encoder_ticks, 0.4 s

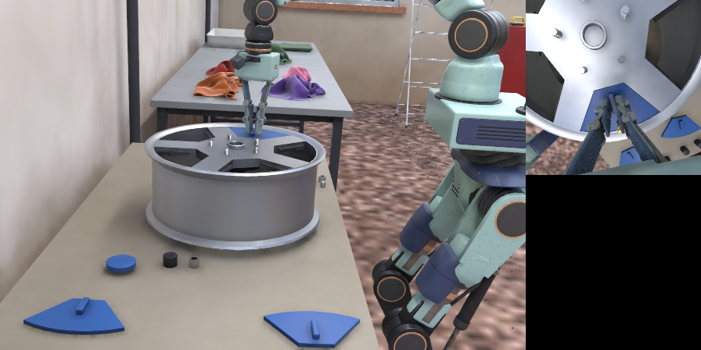R joints 34 44 39 103 -37 47 -51, 527 -38 203, 1 0 -100, 97 -26 1, 11. Torso joints 385. Base. Camera 432 1375 567, 4 -94 -33, -100 -6 5
2430,2545,2494,3217,1628,2580,1469,11,385,0,0,2048

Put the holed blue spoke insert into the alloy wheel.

2435,2547,2499,3211,1634,2589,1461,34,386,0,0,2048
